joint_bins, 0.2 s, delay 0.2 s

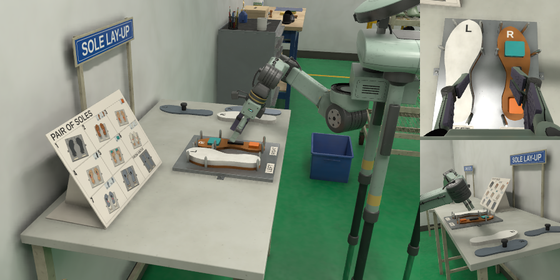R joints 50 103 -65 136 90 -96 -95, 609 116 101, 45 2 -89, 6 -100 1, 78. Torso joints 596. Base. Camera 353 1550 712, 22 -89 -40, -97 -24 1

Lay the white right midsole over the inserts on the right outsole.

157 116 136 132 130 126 104 173 128 128 128 128
